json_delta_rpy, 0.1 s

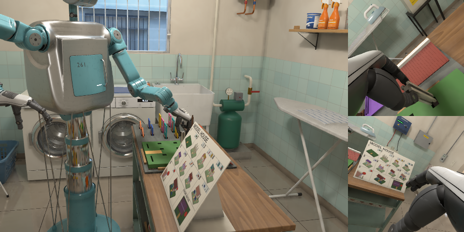R 337 -431 1129, 16 36 -92, 88 38 30, 96, tips 15 -12 123, 21 106 124, 4 106 125. L 520 246 950, 0 0 -100, -69 -73 0, 7, tips 15 -30 124, 16 -59 126, 7 -45 63. Base. Camera 1279 -980 1450, -53 80 -27, 83 56 4

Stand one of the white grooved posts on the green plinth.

{"left": {"position": {"x": -0.1, "y": -0.2, "z": -3.0}, "rotation": {"roll": -0.5, "pitch": 0.5, "yaw": 0.0}, "grip": 0.00}}
